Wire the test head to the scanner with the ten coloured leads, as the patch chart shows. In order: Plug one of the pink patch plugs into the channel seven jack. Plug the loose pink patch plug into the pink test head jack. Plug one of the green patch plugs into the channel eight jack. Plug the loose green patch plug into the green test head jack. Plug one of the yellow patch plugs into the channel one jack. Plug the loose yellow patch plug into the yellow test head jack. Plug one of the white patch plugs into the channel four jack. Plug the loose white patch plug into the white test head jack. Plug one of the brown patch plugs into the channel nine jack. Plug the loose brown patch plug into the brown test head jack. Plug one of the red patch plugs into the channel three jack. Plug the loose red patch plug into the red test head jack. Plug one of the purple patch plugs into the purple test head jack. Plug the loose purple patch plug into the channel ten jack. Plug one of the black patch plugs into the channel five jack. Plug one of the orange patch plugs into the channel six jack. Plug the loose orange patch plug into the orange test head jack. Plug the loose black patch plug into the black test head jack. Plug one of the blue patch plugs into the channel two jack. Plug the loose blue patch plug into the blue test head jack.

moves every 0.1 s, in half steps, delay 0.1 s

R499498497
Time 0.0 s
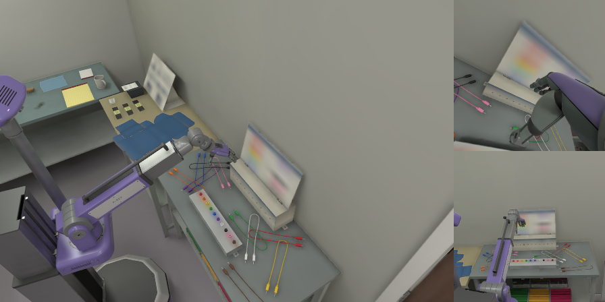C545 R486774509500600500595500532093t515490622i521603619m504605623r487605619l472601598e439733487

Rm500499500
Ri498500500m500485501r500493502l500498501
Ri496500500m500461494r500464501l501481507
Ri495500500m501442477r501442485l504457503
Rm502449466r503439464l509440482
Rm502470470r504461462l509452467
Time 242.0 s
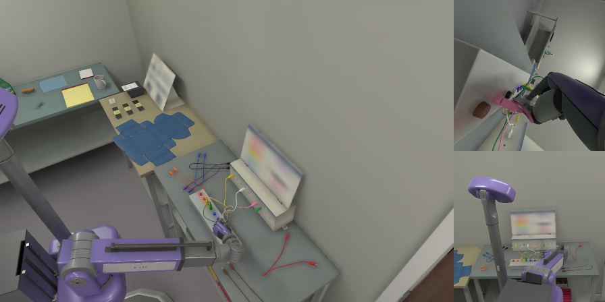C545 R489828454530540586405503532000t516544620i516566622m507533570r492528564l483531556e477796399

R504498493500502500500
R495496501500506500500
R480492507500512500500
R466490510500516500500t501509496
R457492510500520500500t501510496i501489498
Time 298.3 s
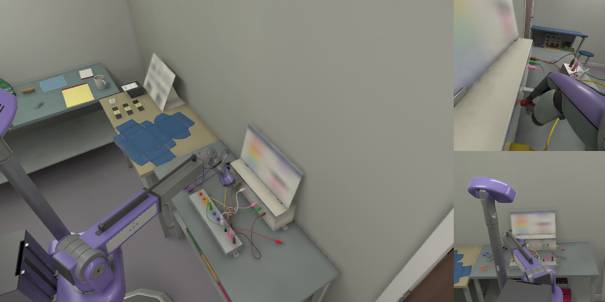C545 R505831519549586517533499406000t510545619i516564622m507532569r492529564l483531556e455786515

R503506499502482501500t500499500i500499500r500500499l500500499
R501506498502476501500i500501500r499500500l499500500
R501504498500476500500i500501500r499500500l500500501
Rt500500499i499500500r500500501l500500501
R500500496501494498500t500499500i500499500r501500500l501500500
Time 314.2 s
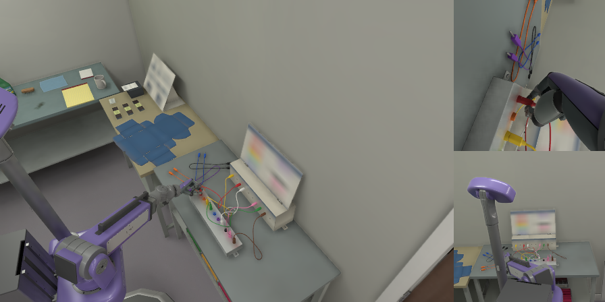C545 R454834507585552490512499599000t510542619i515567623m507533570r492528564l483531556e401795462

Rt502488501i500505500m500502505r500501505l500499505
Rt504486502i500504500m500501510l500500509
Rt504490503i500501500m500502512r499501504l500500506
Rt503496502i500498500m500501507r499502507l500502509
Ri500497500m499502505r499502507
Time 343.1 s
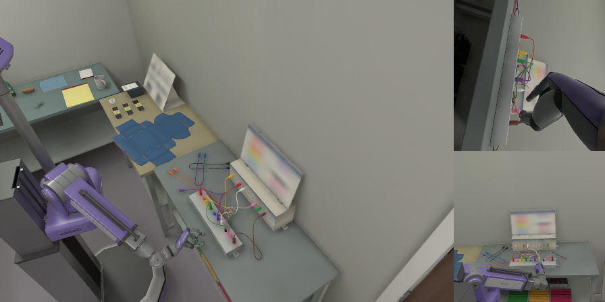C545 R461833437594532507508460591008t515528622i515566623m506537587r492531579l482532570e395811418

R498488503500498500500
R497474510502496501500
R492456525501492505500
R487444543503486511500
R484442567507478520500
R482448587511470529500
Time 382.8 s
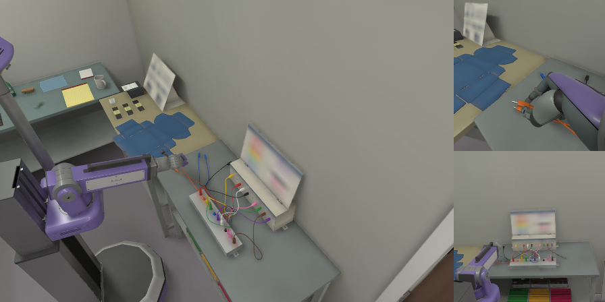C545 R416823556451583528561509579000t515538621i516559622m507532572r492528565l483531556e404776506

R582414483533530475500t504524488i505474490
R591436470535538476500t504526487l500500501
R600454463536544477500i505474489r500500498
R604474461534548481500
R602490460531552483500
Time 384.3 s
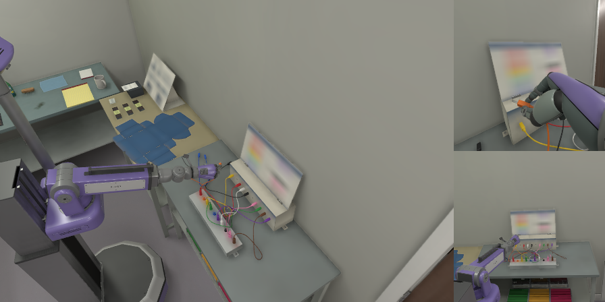C545 R480802525549557566587463467000t516538621i516559622m507532570r492528564l483531557e408780492

R518498462501522510500t503523488i504477491
R525498457502526513500t503524488i504476491l501500500
R541500438507536520500t502516493i503484495m500500499
R557508422510544527500t501511495i501487496
R567516416510544531500t502514494i501484495
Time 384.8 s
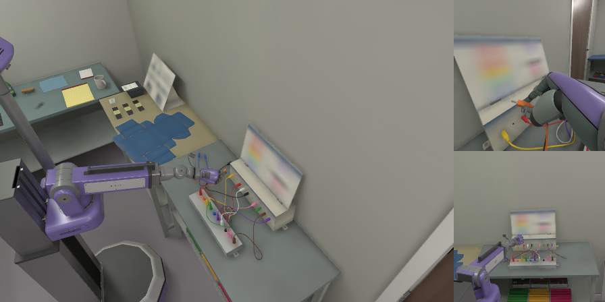C545 R487803513558562554579475444000t516539621i518560622m507532570r492528564l483531556e412777492

R568528419509540536500t502518492i502481493
R566542423510534538500t503521491i503479492
R561560431509530540500t503523489i503476491
R555574444509524540500t504526487i504474489
R550582462508518535500
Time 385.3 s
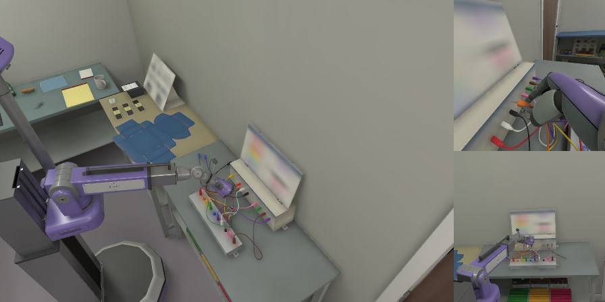C545 R502811495553573542562500422000t516538621i517559622m507532569r492528564l483531556e434773487

R541576482505510524500
R534562494503504515500
R522540501
R513520505t504524488i504476491
R504508505t503516493i503484495
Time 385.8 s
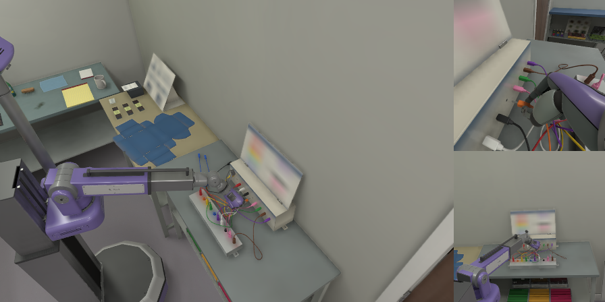C545 R513830488540582542551518416000t515538621i516559622m507532569r492528564l483531556e452782485

Rt502511496i501489497
hold
hold
Ri502489497
hold
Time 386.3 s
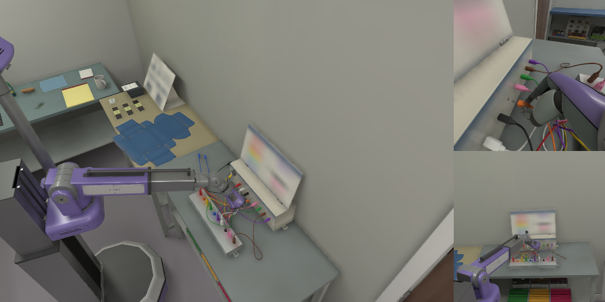C545 R514832489540582541551517416000t516537622i516559622m507532569r492528564l483531556e453783486

R497496498
hold
hold
hold
R500498500500502500500
R503496502499502502500
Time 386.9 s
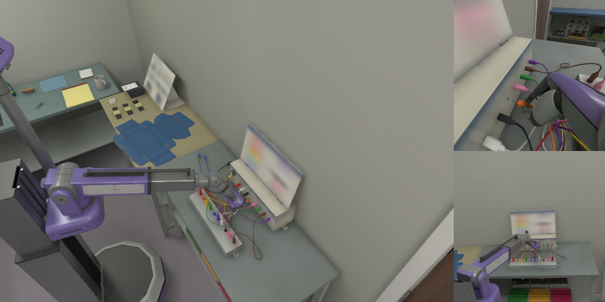C545 R514831489540582541551517416000t516538622i517560622m507532569r492528564l483531556e452783486

R507494504498504503500
R509494505
R509496505
R507498504
R507498504
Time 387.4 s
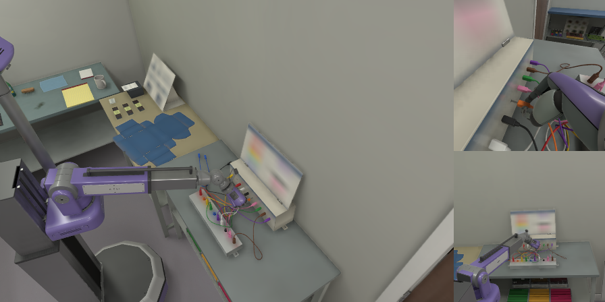C545 R516831490539583540549517415000t516538622i517560622m507532569r492528564l483531556e455782488

R509498505
R509498505
R509498505t503514494i502487496
R497498498t504517493i502483495m500500501
Ri503482494
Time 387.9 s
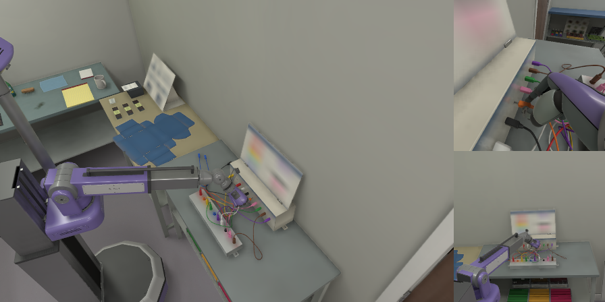C545 R517831491539583540549517415000t514538621i516560622m507532569r492528564l483531556e457782489

hold
hold
hold
hold
R502498504500502500500t504522490i503478492l501500501
R503498506500506500500t506532482i506467485r500501499
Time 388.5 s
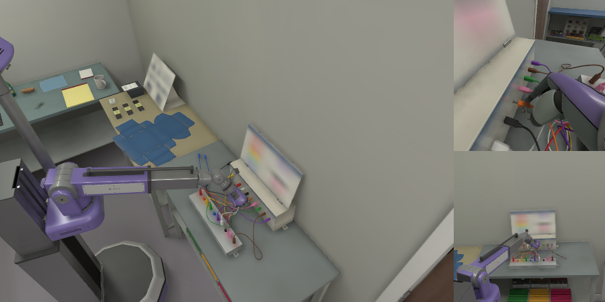C545 R517831491539583540549517415000t515538621i517559622m507532570r492528564l483531556e456782489

R505500507499510502500t507536478i507463481
R508500509499512502500t508537476i508461478
R509500512499514502500
R510500515499514502500
R509502512499514502500
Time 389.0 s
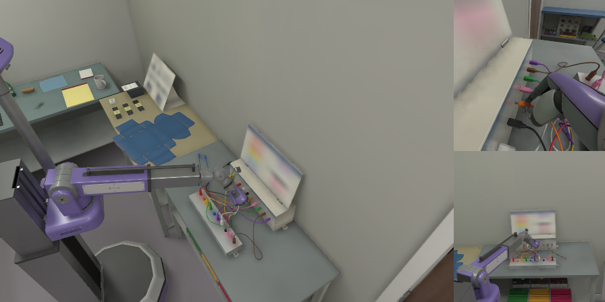C545 R518831492541584536542517411000t514539621i516559622m507532570r492529564l483531556e458782493

R511500513499514502500
R513502514499514502500
R513502514499512502500t512534478i509459478
R514504515500508500500
R513504517500506500500t510533479
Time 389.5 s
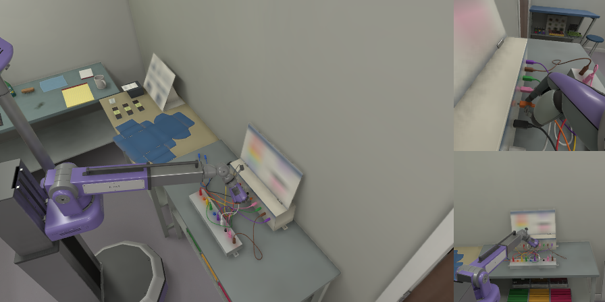C545 R519831493544585530531517406000t511542620i516561622m507532570r492529564l483531556e462781498

R514504515
R514504515
R514506515500500500500
R513506514
hold
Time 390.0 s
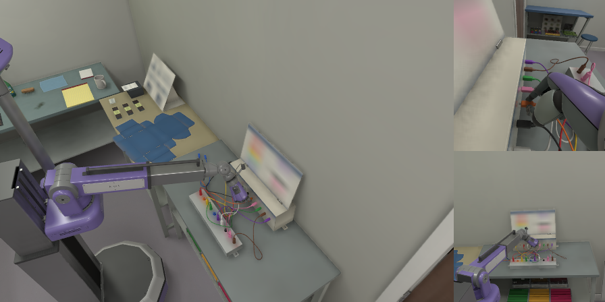C545 R520831494544585527526516405000t508545618i516563622m507533570r492529564l483531556e464781501

hold
R511506513501496498500
R513506514
R513508514
R514508515503496499500
hold
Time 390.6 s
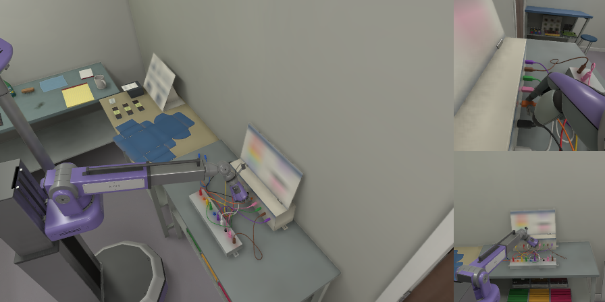C545 R520831494545585526526516405000t507545618i516563622m507533570r492529564l483531556e464782501

hold
hold
R514506515500500500500
R513506514500504500500
R512506516500506500500
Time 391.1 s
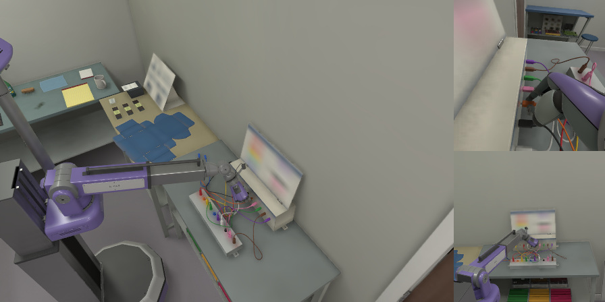C545 R520831494544585527526517405000t507546617i516563622m507533570r492529564l483531556e464781501

R510506515500506500500
R510506515500504500500
hold
R507506511502500501500t514528482i509456477
hold
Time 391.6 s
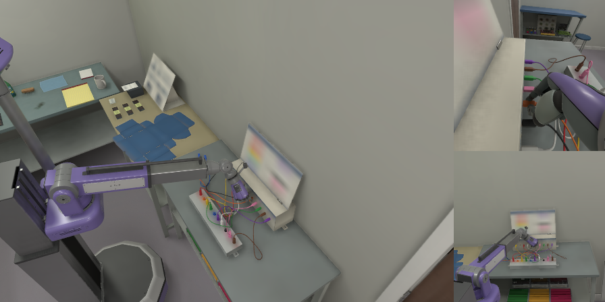C545 R521831495546586524520516403000t506547617i516564622m507533570r492529564l483531556e466781504

hold
R505506507501490498500t511522488i506465485
R500506504502482497500t504508497i502488497r500500499
R499506502502476497500t500499500i500501500r500500499l500500499
R499506502502476497500r499500500l499500500
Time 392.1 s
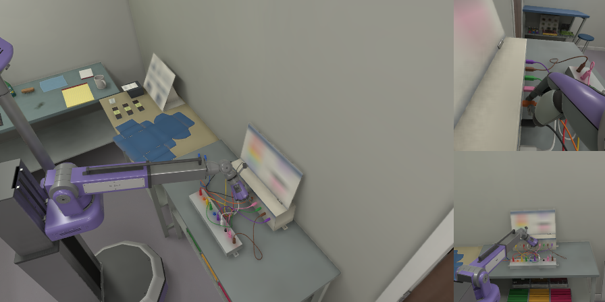C545 R521831495545585526525516404000t506546617i516565623m507533570r492529564l483531556e465781502

R500506500504484498500i499499500r499500500l500500501
R498502499t500499500i500498500r500500501l501500501
Rt500497500i499500500r501500500l501500500
Rt503489502i500502500m500500504r500500503l500500502
Rt505487504i499503500m500501507r499501506l500500509
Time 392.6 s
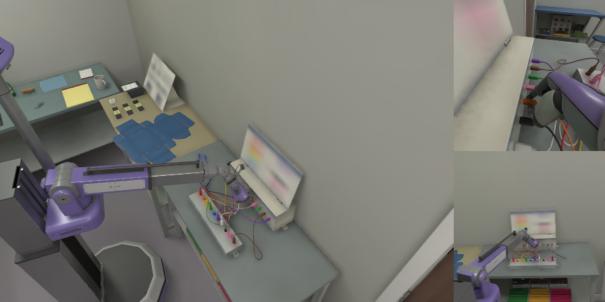C545 R521832496543584532535517408000t506544617i516568623m507532570r492529565l483531556e462782498

R497492498t506489504m500500508l500500507
R493482496t506490504i500501500m500502507l500501509
R479470500498496496500t505491503i500498500m500502505r500500505
R463458508496492491500t504493502i500497500m500501504r500500505l500501506
R444462528492482482500t502497501m500501503r500501504l500501505
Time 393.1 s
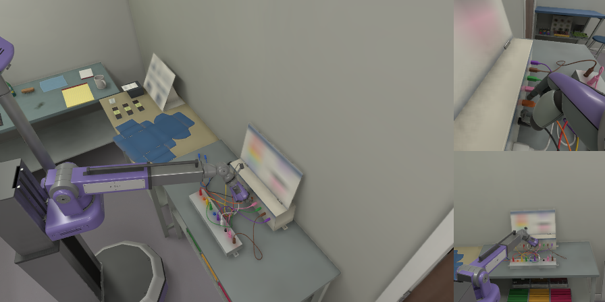C545 R519829495543584532536517408008t514530622i515571623m507534580r492530573l482531566e460780498

R430476552486472473500t500501500i500497500m500501503l500501502
R424492567482462467500t499502499m500501503r500501501l500501502
R424500571482454464500m500502504
R428502569483448465500
R433502568485444466500
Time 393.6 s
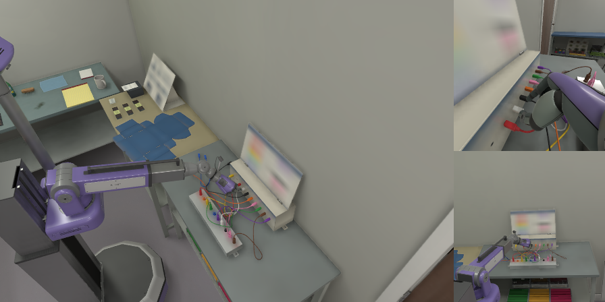C545 R504824508553577535560495420008t516528622i515567623m507535585r492531578l482532570e435783503

R435502564486440469500
R438502563487438474500
R447502552489446482500
R465502533493462489500
R477502519497474494500
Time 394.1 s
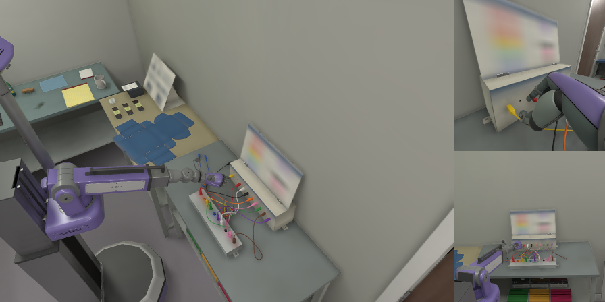C545 R488824525549570552586469460008t515528622i515567623m507537587r492531578l482532570e416792499

R485500514499480495500
R485498514499480495500
R483500513498480496500
R480502514497480498500
R472500525492470498500
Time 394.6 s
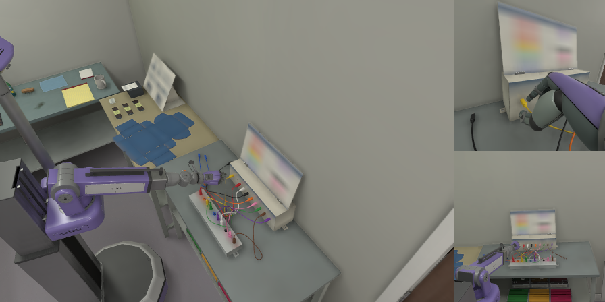C545 R483824530542569558591463479008t515528622i515567623m507537587r492531578l482532570e414793496

R455498541488452497500
R441498549484438500500
R434498550480432502500
R429496547478432506500
R423496541473434510500
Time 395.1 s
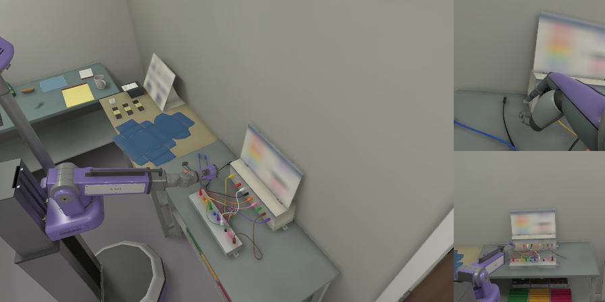C545 R470825541517576562590463521008t515528622i515567623m507537587r492531578l482532570e415791494

R418498533471438513500
R415498527469442514500
R414508524467446518500
R416524525466450519500
R430542524470460520500
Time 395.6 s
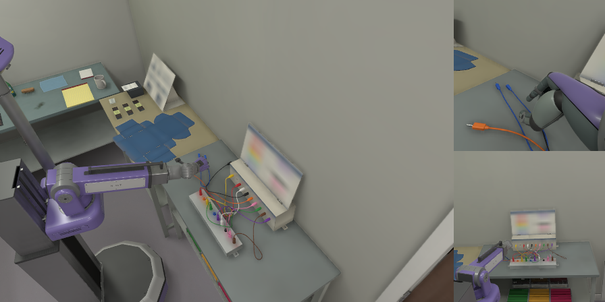C545 R448826549480590540569484571008t515528622i515567623m507537587r492531578l482532570e418782499

R446554522476470518500
R465552517486482513500
R480538511494492506500
R490520506
hold
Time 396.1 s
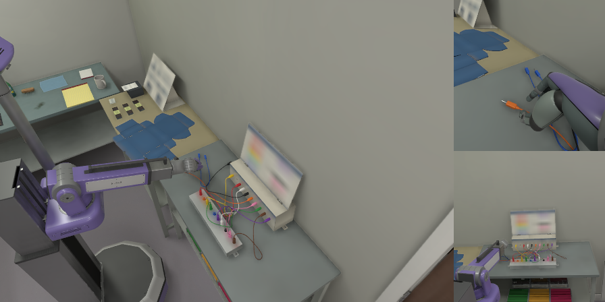C545 R435838553463591517552505585008t515528622i515567623m507537587r492531578l482532570e420786508

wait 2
R499498497
R498500499
R495502501
R490504506
R485508510
